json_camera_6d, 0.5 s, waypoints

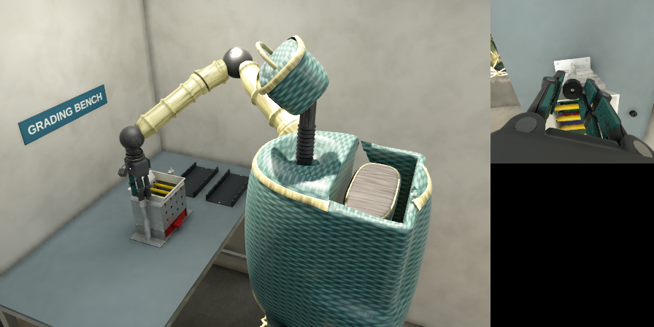R -399 109 1533, 1 87 50, -70 -35 63, 37. Base. Camera 1084, -1 -87 -50
{"arm": {"position": [-0.399, 0.109, 1.533], "rotation": [-0.718, 0.352, -0.600, -0.696, -0.350, 0.627], "gripper": 0.037}, "base": [0.000, 0.000, 0.000]}

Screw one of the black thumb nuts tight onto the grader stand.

{"arm": {"position": [-0.399, 0.109, 1.533], "rotation": [0.250, 0.479, -0.841, -0.968, 0.133, -0.212], "gripper": 0.037}, "base": [0.000, 0.000, 0.001]}
